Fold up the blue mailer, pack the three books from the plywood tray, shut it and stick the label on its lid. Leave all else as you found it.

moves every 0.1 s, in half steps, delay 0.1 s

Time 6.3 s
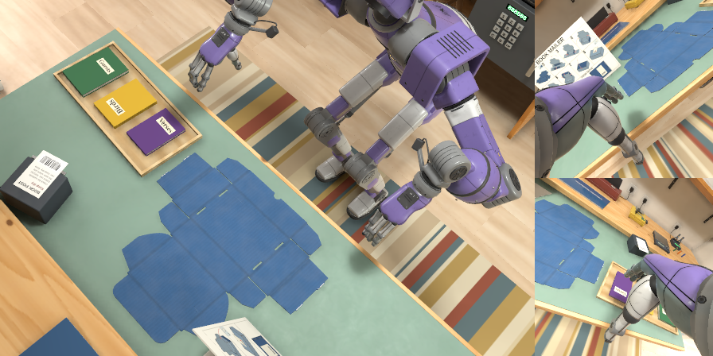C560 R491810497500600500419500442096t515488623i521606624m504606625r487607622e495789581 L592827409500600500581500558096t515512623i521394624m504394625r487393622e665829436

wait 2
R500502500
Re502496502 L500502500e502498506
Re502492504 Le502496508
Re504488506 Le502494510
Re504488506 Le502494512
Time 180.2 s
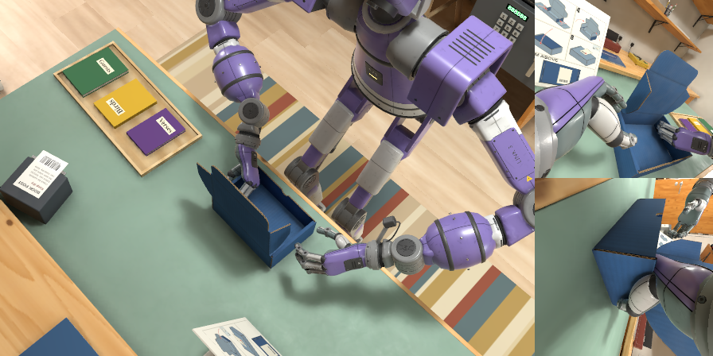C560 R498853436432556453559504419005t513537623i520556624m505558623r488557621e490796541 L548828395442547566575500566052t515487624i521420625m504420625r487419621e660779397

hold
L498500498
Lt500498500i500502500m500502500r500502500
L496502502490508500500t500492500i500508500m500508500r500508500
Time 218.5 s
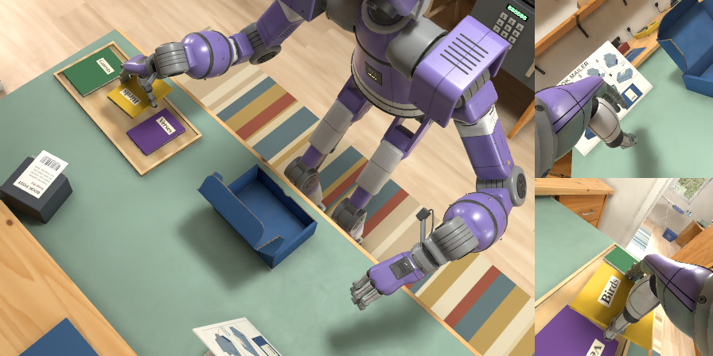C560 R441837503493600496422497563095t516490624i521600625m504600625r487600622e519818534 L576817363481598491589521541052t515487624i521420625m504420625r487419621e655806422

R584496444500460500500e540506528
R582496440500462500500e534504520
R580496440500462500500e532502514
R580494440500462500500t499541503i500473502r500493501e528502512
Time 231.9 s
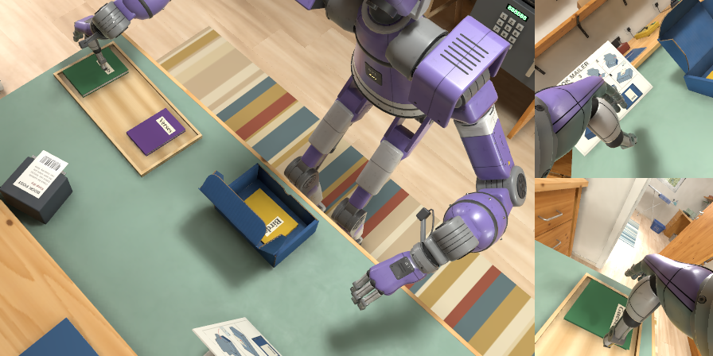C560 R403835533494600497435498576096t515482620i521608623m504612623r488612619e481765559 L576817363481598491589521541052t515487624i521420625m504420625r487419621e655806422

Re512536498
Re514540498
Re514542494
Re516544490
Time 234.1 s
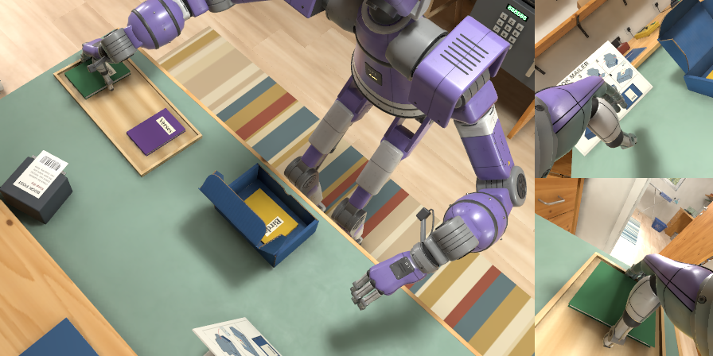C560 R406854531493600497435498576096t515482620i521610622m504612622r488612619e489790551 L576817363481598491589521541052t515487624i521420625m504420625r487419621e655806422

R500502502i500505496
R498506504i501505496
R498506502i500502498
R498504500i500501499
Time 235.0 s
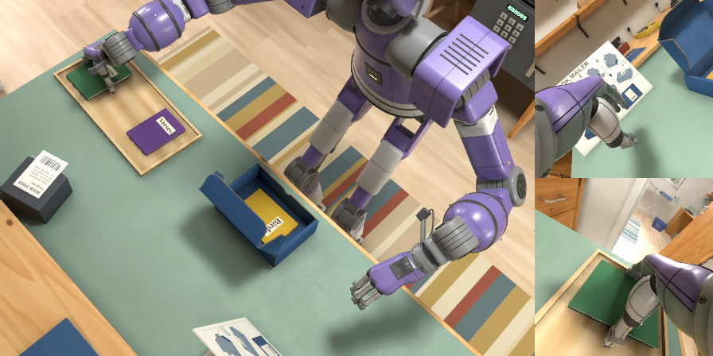C560 R406856530494600497435498576096t515482620i521611622m504612623r488612619e489790550 L576817363481598491589521541052t515487624i521420625m504420625r487419621e655806422

hold
Rm500493501r500495501
Rt500499499m500493501r500494500
hold
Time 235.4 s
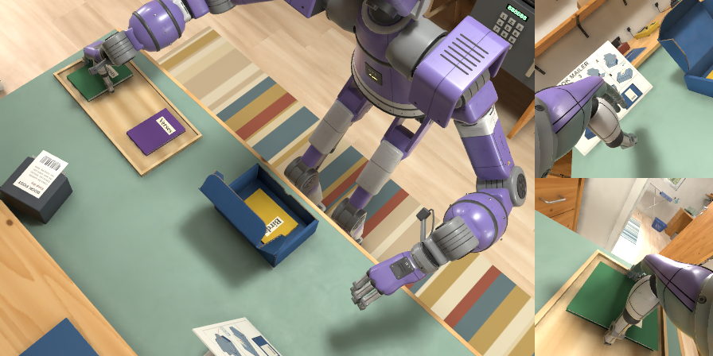C560 R406855530493600498435498576096t515485622i521606624m504608624r488605622e489790550 L576817363481598491589521541052t515487624i521420625m504420625r487419621e655806422

Rm500496501r500500501
Rr500501500
hold
Rr500501500
Rt500502501i500498501m500501500r500499500
Rt500516504i500490503m500496501r500497501
Rt501531505i500482504m500492501r500496501
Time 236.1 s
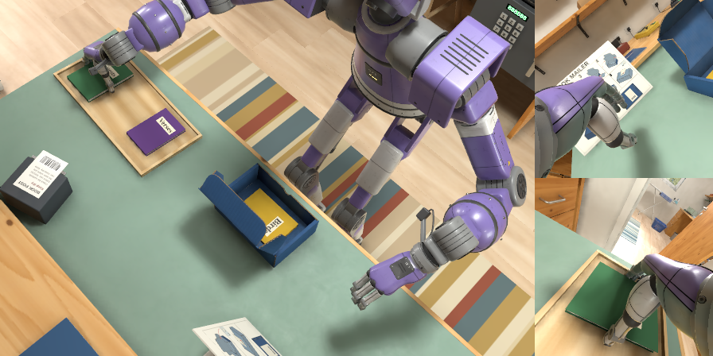C560 R406855530493600498435497576096t515484621i521604625m504607624r488604622e489790550 L576817363481598491589521541052t515487624i521420625m504420625r487419621e655806422

Rt501539503i500477504m500487501r500494501
Ri500476504m500489501
Rt501543504i499468502m500483501r500493501
Rr500492502
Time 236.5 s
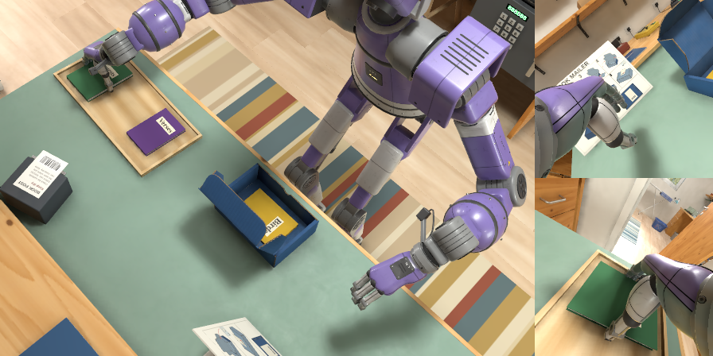C560 R406855530493600497435498576096t515489623i521604625m504604625r487604622e489790550 L576817363481598491589521541052t515487624i521420625m504420625r487419621e655806422

Rm500484501
Ri500473501m500487501r500494501
R502502498
R502490498
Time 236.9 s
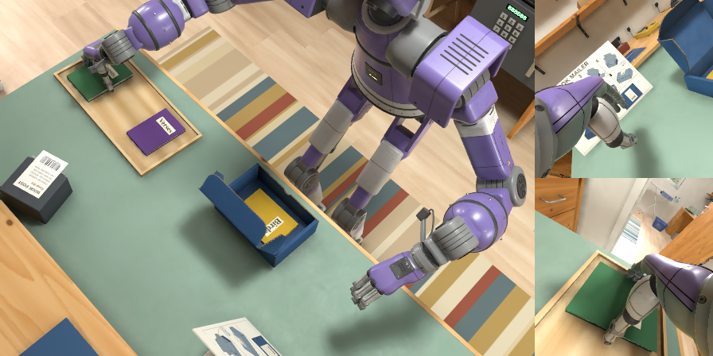C560 R406855530494600497435498576096t515486622i521601625m504602625r487602622e489790550 L576817363481598491589521541052t515487624i521420625m504420625r487419621e655806422

R502470500
R500438502500502502500
R508426494500498500500t501539500i500477500m500489500
R526434480500490502500t502525491i500480497m500485499r500498500
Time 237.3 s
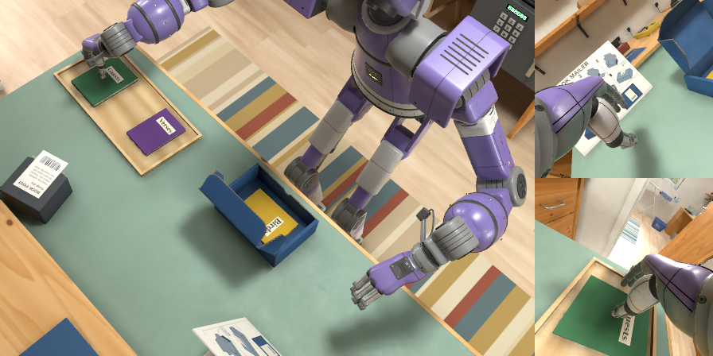C560 R406846530494600497436498577042t516526627i521577626m504590626r487597623e489788553 L576817363481598491589521541052t515487624i521420625m504420625r487419621e655806422

R550454464500480502500t503533482i499467491m501467495
R566478454500476500500t499503500i500498500m500499500r500501499
R544492468500484500500t498487505i501503502m500504500r500499499
Rt498486506i501501502m500506501r500498499
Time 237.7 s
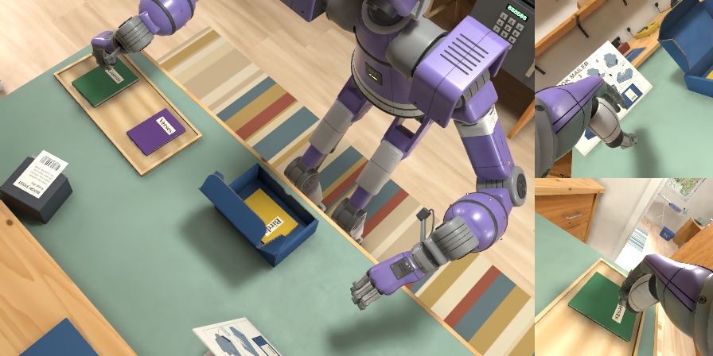C560 R417838522493600496426497567005t516546621i520561624m504572625r487596622e491783561 L576817363481598491589521541052t515487624i521420625m504420625r487419621e655806422

Rt499497502i501498501m500495500r500496500
R500500500500500500500i500495500m500495500r500496500
Rt500504500i500495500m500496500r500495500
Rt500505500i500494500m500495500r500496500
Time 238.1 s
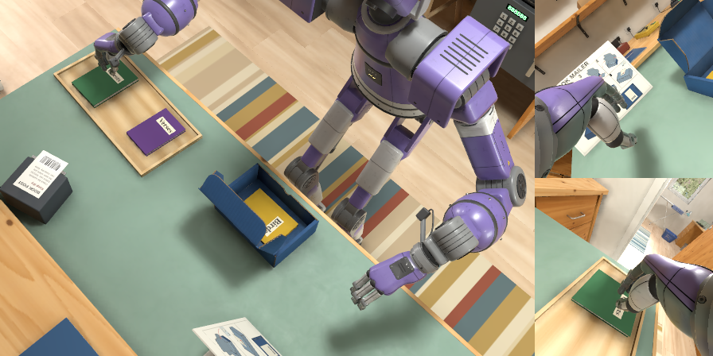C560 R417838522493600496425497566013t515538625i521560626m504573625r488592622e492783562 L576817363481598491589521541052t515487624i521420625m504420625r487419621e655806422

Ri500494500r500496500
Ri500494500m500495500r500495500
Rm500495500
R496498502500502500500t500491499i500509500m500494500r500477500
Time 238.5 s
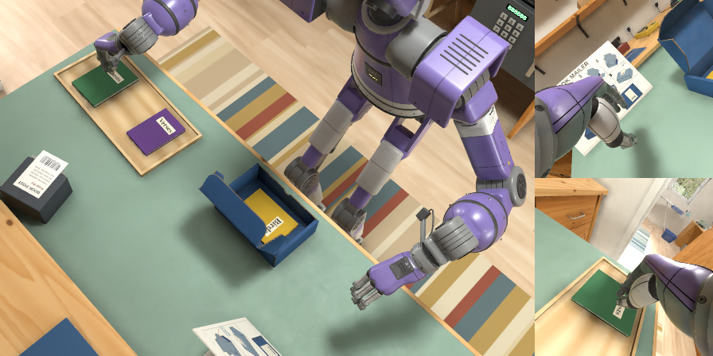C560 R417838522493600496425497566004t515542625i521553626m504567625r488586622e492783562 L576817363481598491589521541052t515487624i521420625m504420625r487419621e655806422

R490496504500506500500t500485499i500514499m500501500r500485500
R484492508500508498500t500481499i500518499m500508500r500492499
R480490510500510498500t500480500i500518500m500515500r500508499
R480490510500510498500t500481500i500518500m500517500r500513500
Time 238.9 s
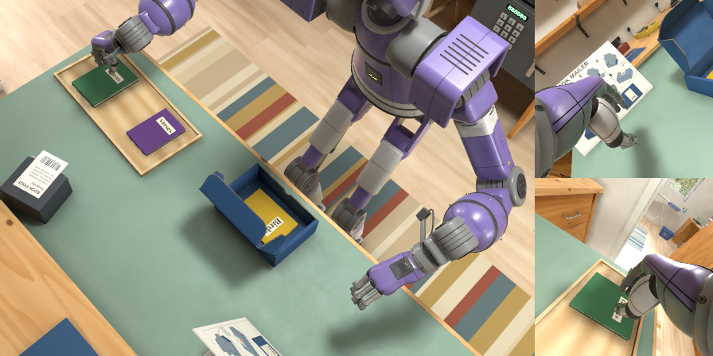C560 R415836523493600496428498569027t515526624i521568625m504569625r488571622e491783561 L576817363481598491589521541052t515487624i521420625m504420625r487419621e655806422

R480492508500510498500t500481500i500518500m500518500r500516500
R484492508500508500500t500482500i500518500m500518500r500518500
Rt500482500i500516500m500518500r500516500
R498498502t501482499i500514500m500518500r500515500
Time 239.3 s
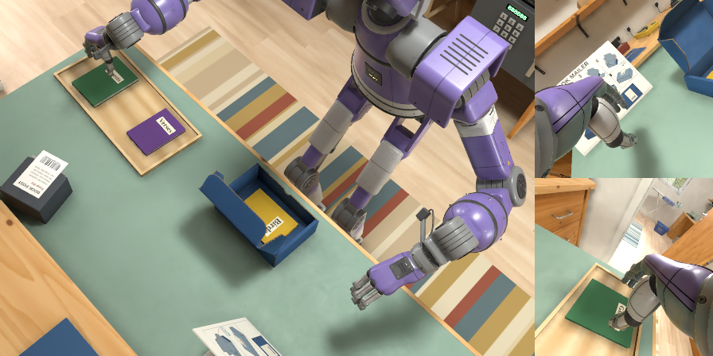C560 R411835525494600497433498574073t515503625i521591626m504592625r487592622e489783558 L576817363481598491589521541052t515487624i521420625m504420625r487419621e655806422

Rt501482495i500517495m500517497r500516497
Ri500513495r500514497
Rt500493497i500507496m500506497
Ri500506497
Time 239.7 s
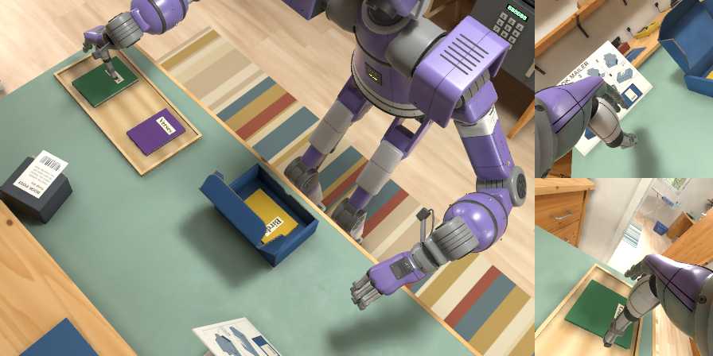C560 R411835525493600497433498574096t516483620i521607624m504610623r487611619e489783558 L576817363481598491589521541052t515487624i521420625m504420625r487419621e655806422

hold
hold
Ri500505497
Rt500501499
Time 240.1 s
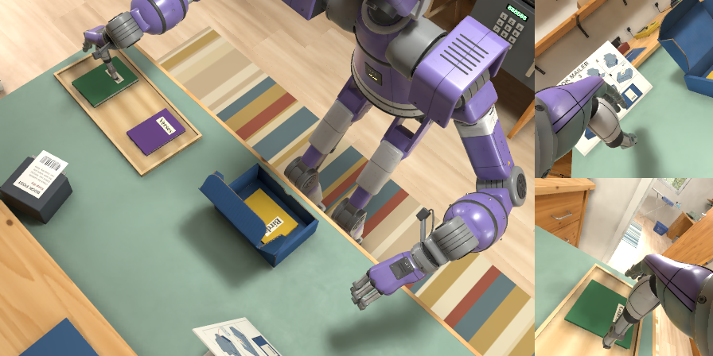C560 R411835525493600497433498574096t515482621i521608623m504612622r487613619e489783558 L576817363481598491589521541052t515487624i521420625m504420625r487419621e655806422

hold
hold
hold
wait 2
R498540500
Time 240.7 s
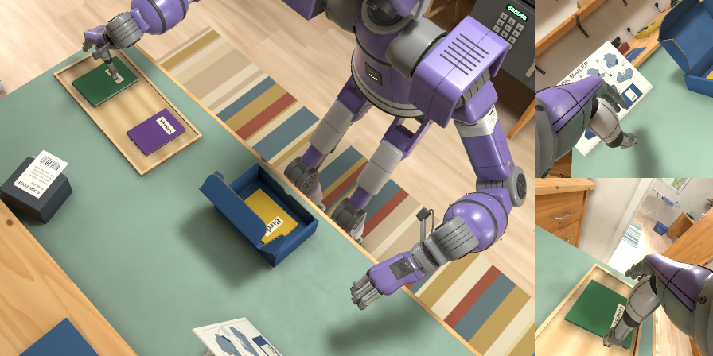C560 R411835525493600497433498574096t515483620i521609623m504612622r487613619e489783558 L576817363481598491589521541052t515487624i521420625m504420625r487419621e655806422

R498576500
R500588500
R500574500
R500558500
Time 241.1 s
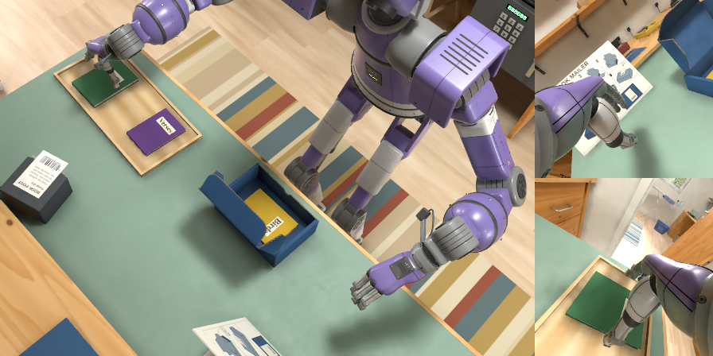C560 R411847525494600497433498574096t515483620i521609623m504612622r487613619e490788555 L576817363481598491589521541052t515487624i521420625m504420625r487419621e655806422

R500538500
R500520500
Ri500505497
Ri501505497
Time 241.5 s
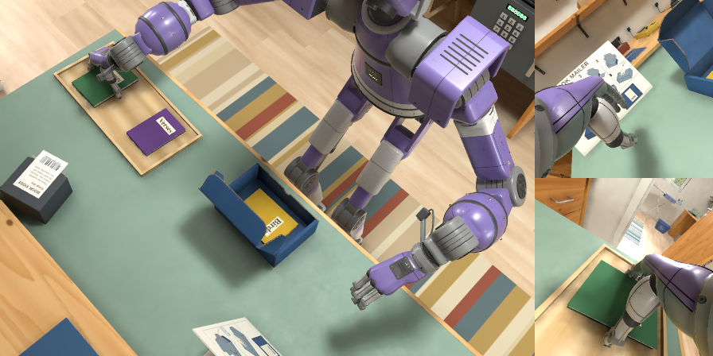C560 R411856525493600497433498574096t515483620i521610623m504612622r487613619e491792552 L576817363481598491589521541052t515487624i521420625m504420625r487419621e655806422

Ri501505496
Rt500500501i500496502m500498502r500496502
Rt500503502m500496502r500493503
Ri500497501m500495502
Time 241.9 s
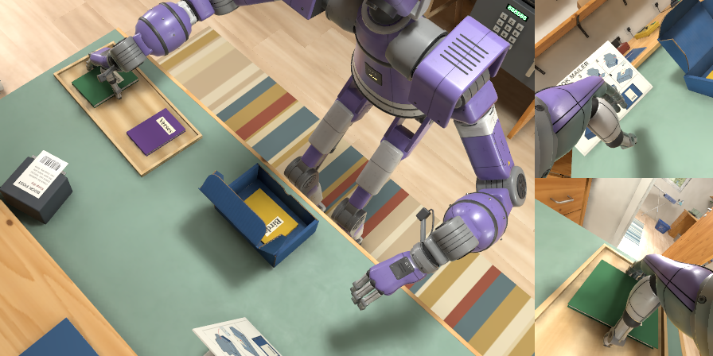C560 R411856525493600497433498574096t515482620i521613621m504612622r487612619e492792551 L576817363481598491589521541052t515487624i521420625m504420625r487419621e655806422

Rt500505502m500494502r500494501
Rt500503502i500501499r500495500
Rm500495502r500495500
Rt500498499m500495501r500501500
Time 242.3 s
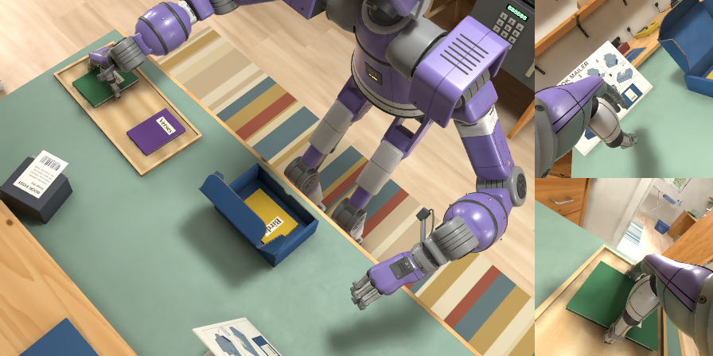C560 R411855525493600497433497574096t515486622i521607624m504609624r487604621e491792552 L576817363481598491589521541052t515487624i521420625m504420625r487419621e655806422

Rm500495501
Rm500494501
Rm500495501
hold
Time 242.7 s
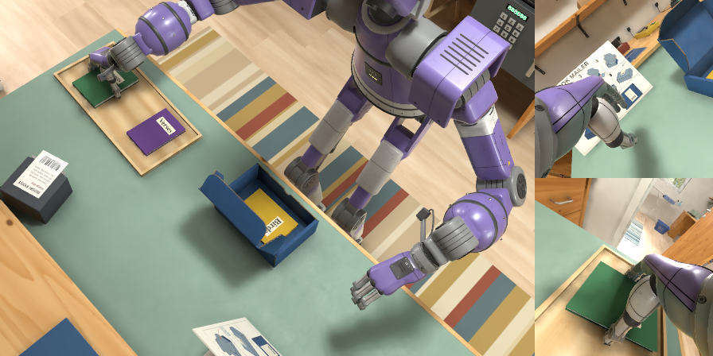C560 R411855525493600497433497574096t515484621i521606624m504607624r487605621e491792552 L576817363481598491589521541052t515487624i521420625m504420625r487419621e655806422

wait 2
Rm500501500
Rt500507502i500494502m500499500r500498500
hold
Rt500507502m500498501
Rm500497501r500498500
Rt500507502i500494502m500496501
Rt500508502
Rt500510502i500493502r500497501
hold
Rt500511503i500491503m500495501
R500502500
R500492500t499512502i500488503m500494501
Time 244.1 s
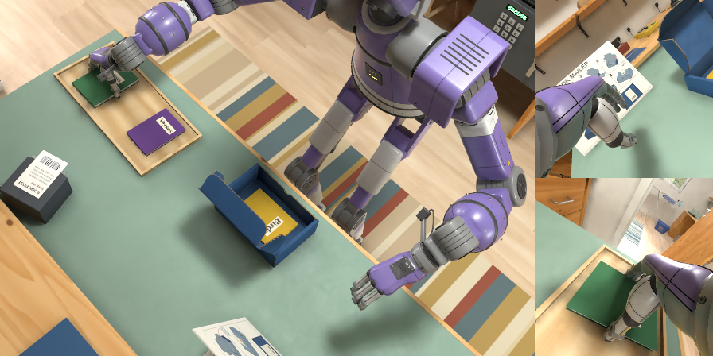C560 R411855525493600497433498574096t516488622i521605624m504607625r487604621e491792552 L576817363481598491589521541052t515487624i521420625m504420625r487419621e655806422

R502476500t500522505i500483502m500490501
R500446500t500524505e490472520
R502424498t500524505m500491500
R518428488500492500500t500516502i500493500m500494500r500498500
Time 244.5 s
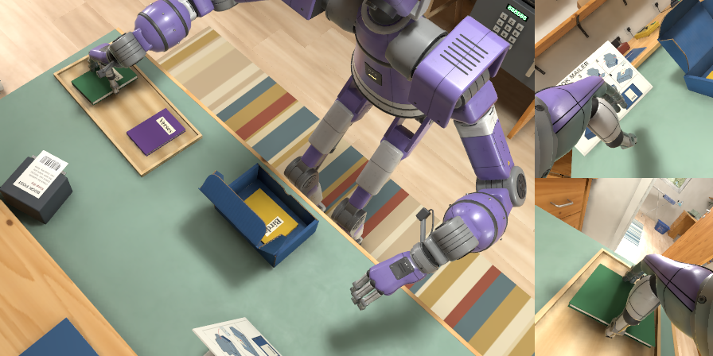C560 R411850525493600497433498574080t515500626i521590627m504599626r487601622e491790554 L576817363481598491589521541052t515487624i521420625m504420625r487419621e655806422

R540448472500484500500t500512500i500493500m500494500
R546470468500482500500t500486497i500504499m500498500
R528488478t500484497i500504499m500495500r500497499
R508500494t500486498i500503499m500495500r500496500
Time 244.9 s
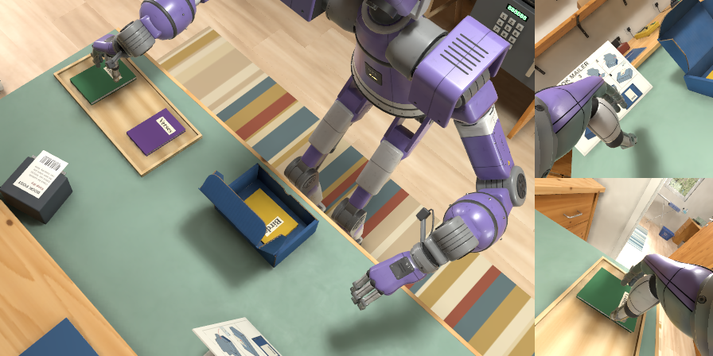C560 R418838520493600496426497568058t515514627i521583627m504591626r487599622e491784561 L576817363481598491589521541052t515487624i521420625m504420625r487419621e655806422

R500502498t500498499r500496500
Ri500498499m500495499r500495500
R500500500i500497500m500495500
Rt500502500i500496500m500495500r500496500
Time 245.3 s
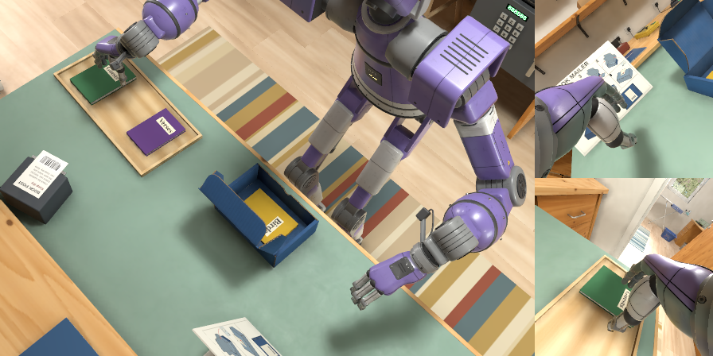C560 R419838520493600496426498567070t515501625i521586626m504586625r488594622e492784561 L576817363481598491589521541052t515487624i521420625m504420625r487419621e655806422

Rt500503499i500495500m500495500r500495500
Ri500496500m500495500r500495500
Rt500503500i500495500m500495500r500495500
Rt500506500i500495500m500495500r500495500
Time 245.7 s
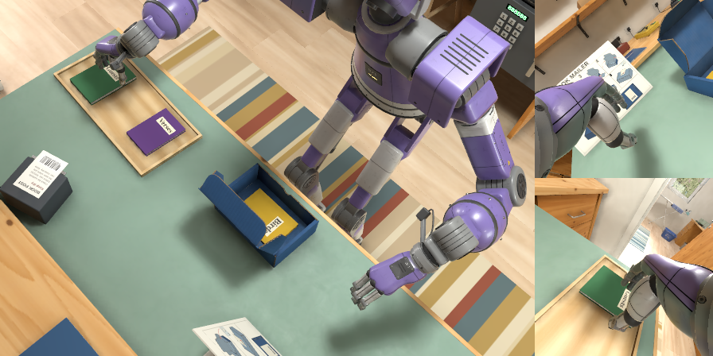C560 R419838520493600496426498567061t515504624i521581625m504580625r488588622e492784561 L576817363481598491589521541052t515487624i521420625m504420625r487419621e655806422

Rt500506500i500495500m500495500r500495500
Rt500505500i500495500m500495500r500495500
Rt500505500i500495500m500495500r500495500
Rt500505500i500495500m500495500r500495500
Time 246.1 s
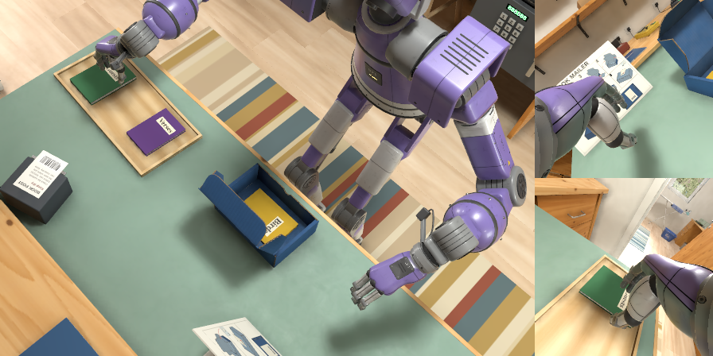C560 R419838520493600496426498567049t515510624i521575626m504573625r488582622e492784561 L576817363481598491589521541052t515487624i521420625m504420625r487419621e655806422

Rt500505500i500495500m500495500r500495500
Rt500505500i500495500m500495500r500495500
Rt500505500i500494500m500495500r500495500
Rt500505500i500494500m500495500r500495500
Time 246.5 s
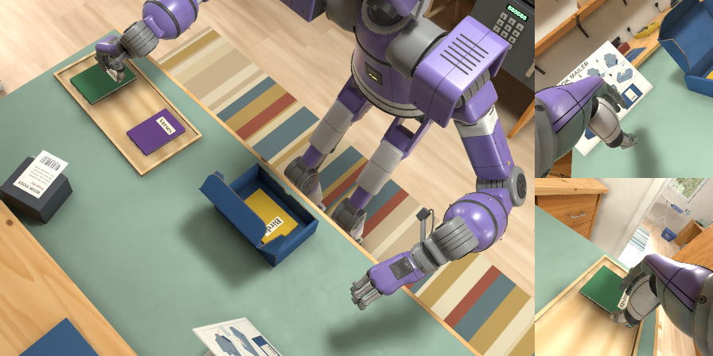C560 R419838520493600496426498567037t515516624i521569626m504567625r488576622e492784561 L576817363481598491589521541052t515487624i521420625m504420625r487419621e655806422

Rt500505500i500494500m500495500r500495500
Rt500505500i500494500m500495500r500495500
Rt500505500i500494500m500495500r500495500
Rt500505500i500494500m500495500r500495500
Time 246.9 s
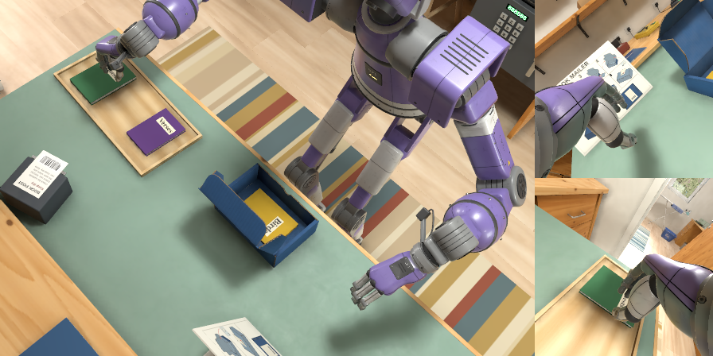C560 R419838520493600496426498567025t515522624i521562626m504561625r488570622e492784561 L576817363481598491589521541052t515487624i521420625m504420625r487419621e655806422

Rt500505500i500494500m500495500r500495500
Rt500505500i500494500m500495500r500495500
Rt500505500i500494500m500495500r500495500
Rt499505500m500495500r500495500
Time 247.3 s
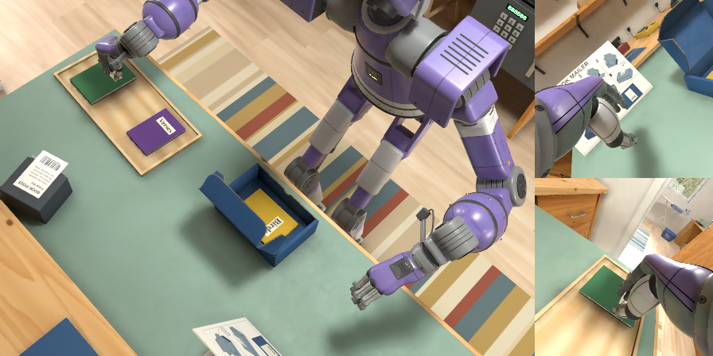C560 R419838520493600496426498567012t516527624i521554626m504555626r488564622e492784561 L576817363481598491589521541052t515487624i521420625m504420625r487419621e655806422

Rt499505500r500495500
Rt500505500i500503500m500506500r500498500
R494502506500502500500t500498500i500514500m500513500r500506500
R484504512500506500500t500490500i500518501m499519501r500512500
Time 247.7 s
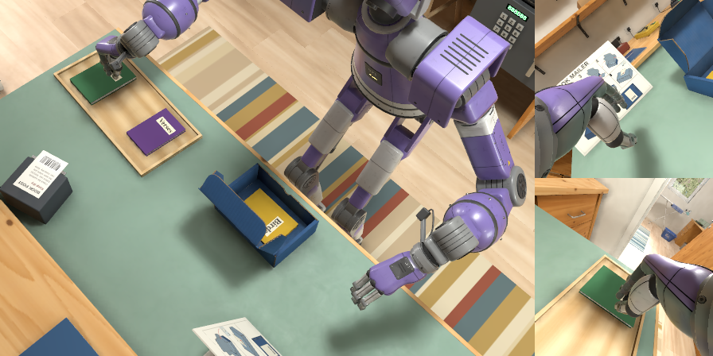C560 R419838520493600496426498567003t515533624i521551626m504552626r488558622e492784561 L576817363481598491589521541052t515487624i521420625m504420625r487419621e655806422

R480506516500510500500t500484500i500518500m500519500r500511500
R480506518500510500500t500482500i500519500m500518500r500513500
R478504518500508500500t500482500i500519499m500517499r500517500
R478504518500508498500t500482500i500520500m500518500r500516501
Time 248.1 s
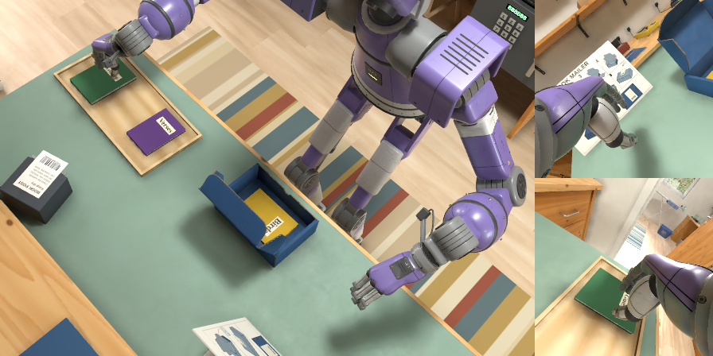C560 R415839523493600496430498571039t515520625i521572626m504575626r488571622e491785559 L576817363481598491589521541052t515487624i521420625m504420625r487419621e655806422

R480506518500508498500t500482500i500519500m500518500r500521500
R480506516500508500500t500482499i500517500m500518500r500520499
R486504510500506500500t500482497i500517497m500518498r500521497
Rt500485495i500514495m500515496r500516496
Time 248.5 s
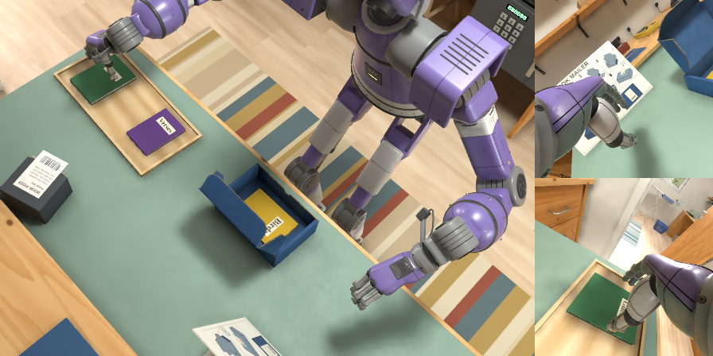C560 R411840526494600496434499575086t515497625i521598626m504597626r488596622e489786556 L576817363481598491589521541052t515487624i521420625m504420625r487419621e655806422

Ri500509496r500510497
Rm500504498
Ri500503498
R498522502
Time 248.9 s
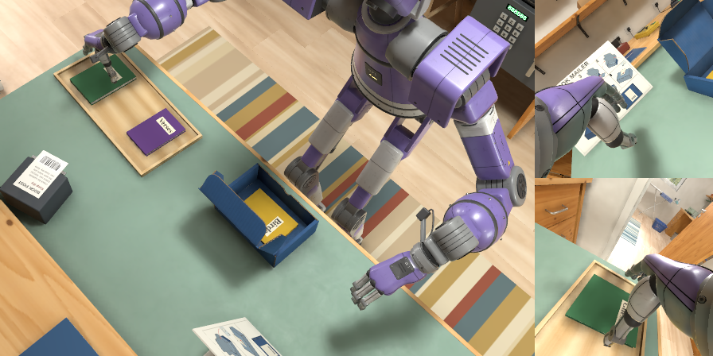C560 R410840527494600497435499576096t515483620i521608623m504612622r487612619e489786556 L576817363481598491589521541052t515487624i521420625m504420625r487419621e655806422

R498552502i500504498
R500564500
R500558500500500502500
R500544500
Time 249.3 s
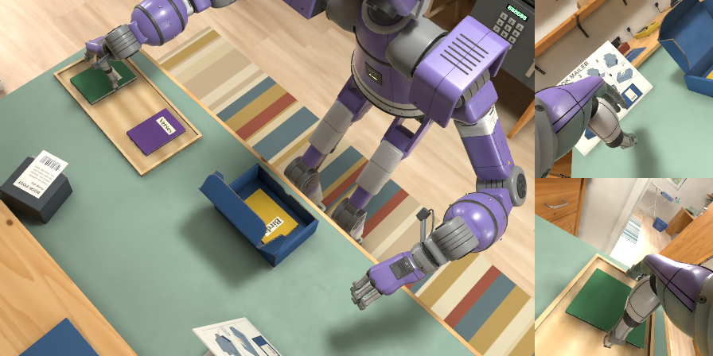C560 R410849527494600497435499576096t515482620i521607623m504612622r488612618e490789553 L576817363481598491589521541052t515487624i521420625m504420625r487419621e655806422

R500532500
R500518500
Ri501504497
Ri501505496
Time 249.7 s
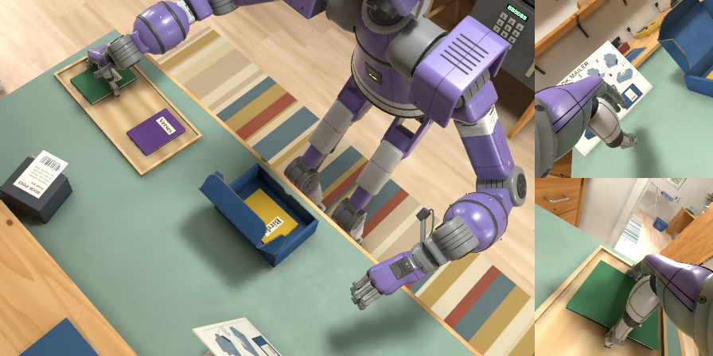C560 R409856527493600497435498576096t515482620i521609623m504612622r488612618e491792551 L576817363481598491589521541052t515487624i521420625m504420625r487419621e655806422

Ri501505495
Rt500501501i500499500m500499501r500499501
Rt500505503i500497502m500496503r500495503
R500502500i500498502m500495503
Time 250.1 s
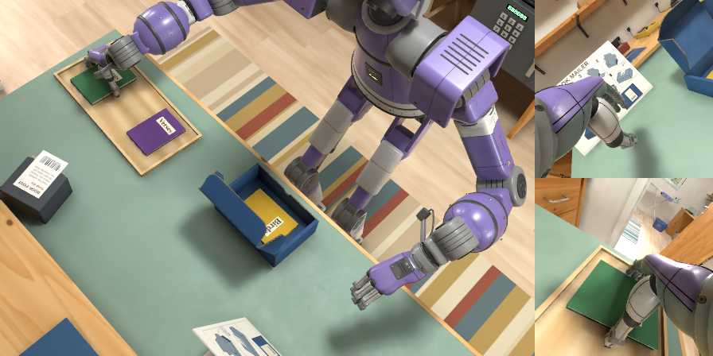C560 R410856527493600497435498576096t515482620i521612620m504612622r487612619e491792551 L576817363481598491589521541052t515487624i521420625m504420625r487419621e655806422

Rt500506503i500495503m500494503r500494502
Rt500507503i500495503m500493502r500494501
Rt500502501i500494503m500492502
Ri500499500r500499500
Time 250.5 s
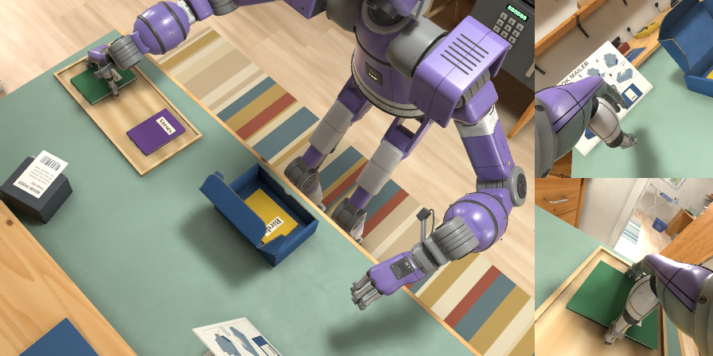C560 R409856527493600497435497576096t515486622i521608623m504611624r488606621e491792551 L576817363481598491589521541052t515487624i521420625m504420625r487419621e655806422

Rm500493501
Rr500501500
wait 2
Rm500501500
Rt501510503i500494502m500499500r500498500
hold
Rm500498501
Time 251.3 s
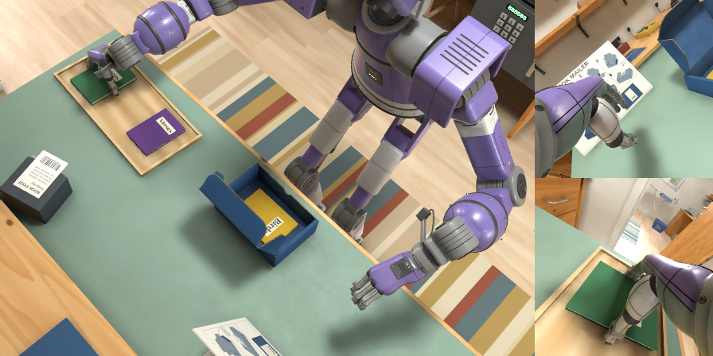C560 R409856527493600497435497576096t515486622i521606624m504608624r488605621e491792551 L576817363481598491589521541052t515487624i521420625m504420625r487419621e655806422

Rr500498501
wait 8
Rt499508502r500499500
hold
hold
R502504498
R502498498
R502494500
R500488500t501509503i499494502m500497500
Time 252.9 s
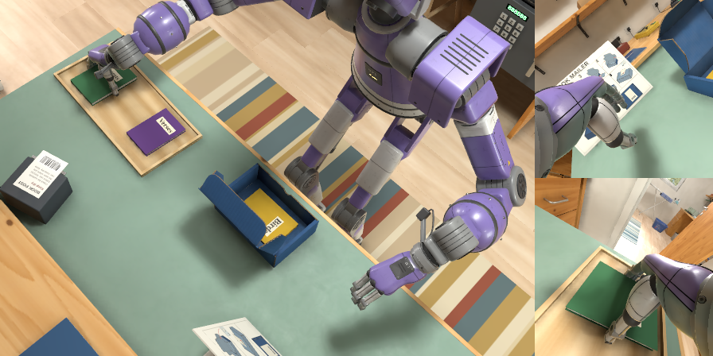C560 R410855527493600497435498576096t514486622i521605624m504607625r488605622e491792551 L576817363481598491589521541052t515487624i521420625m504420625r487419621e655806422

R498480500t501510503i499494502m500499500r500498500
R498478500t501513503i499493502m500498500
R500486500t500511503i500494502m500497501
Rt500509502i500494501m500495501r500498500
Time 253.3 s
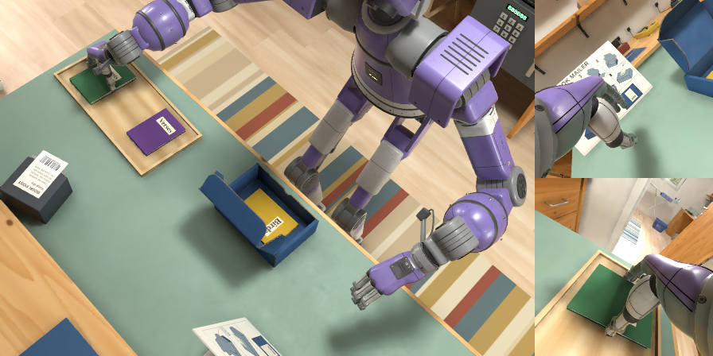C560 R409851527493600497435498576090t515497625i520599626m504605625r488603622e491791552 L576817363481598491589521541052t515487624i521420625m504420625r487419621e655806422

Rt500507501i500494500m500495500
Rt500498499i500502499m500496500r500495500
Rt500495498m500496500r500495500
Rt500495498i501509497m500495500r500495500
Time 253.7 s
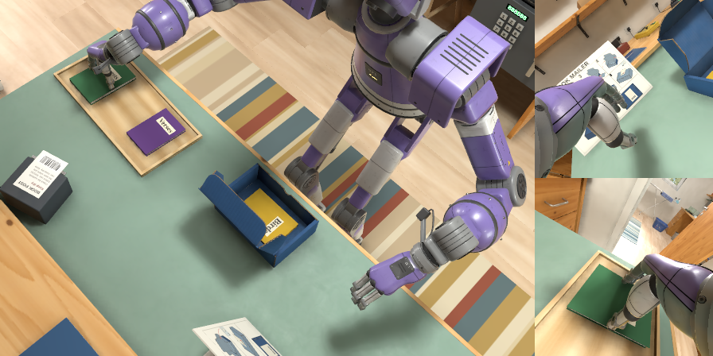C560 R410851527493600497435498576080t515501626i520592628m504599625r488599621e491791552 L576817363481598491589521541052t515487624i521420625m504420625r487419621e655806422

Rt500500499m500495500r500495500
Rt500503500m500495500r500495500
Rt500504500i500506498m500495500r500495500
Rt500504500i500509498m500495500r500495500
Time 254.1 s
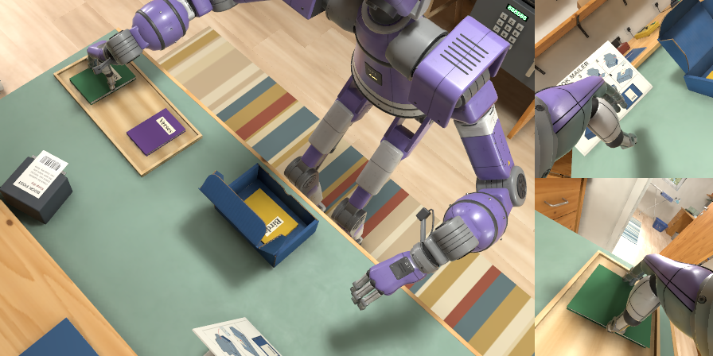C560 R410851527493600497435498576079t515500625i521595627m504593625r488593621e491791552 L576817363481598491589521541052t515487624i521420625m504420625r487419621e655806422

Rt500503500m500495500r500495500
Rt500504500m500495500r500495500
Rm500495500r500495500
Rt500504500m500495500r500495500
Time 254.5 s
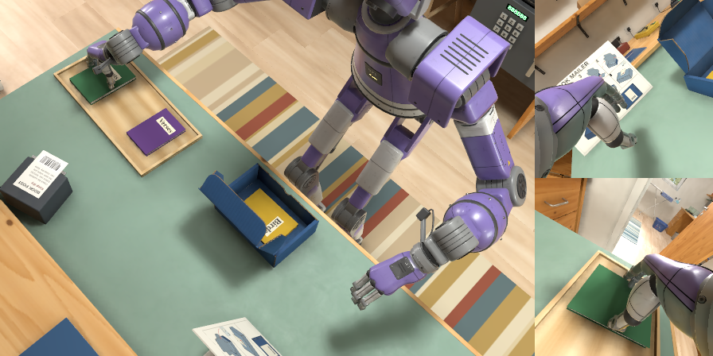C560 R410851527493600497435498576075t515504625i521601626m504587625r488587621e491791552 L576817363481598491589521541052t515487624i521420625m504420625r487419621e655806422

Rt500503500m500495500r500495500
Rt500503500m500495500r500495500
Rt500503500m500495500r500495500
Rt500503500m500495500r500495500
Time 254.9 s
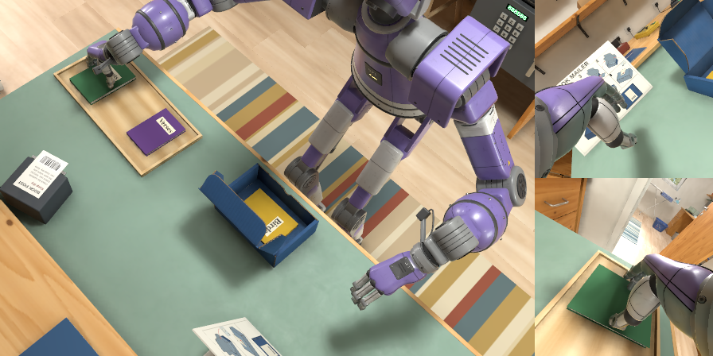C560 R410851527493600497435498576068t515508625i521602626m504581625r488581621e491791552 L576817363481598491589521541052t515487624i521420625m504420625r487419621e655806422

Rt500503500m500495500r500495500
Rt500503500m500495500r500495500
Rt500503500m500495500r500495500
Rt500504500m500495500r500495500
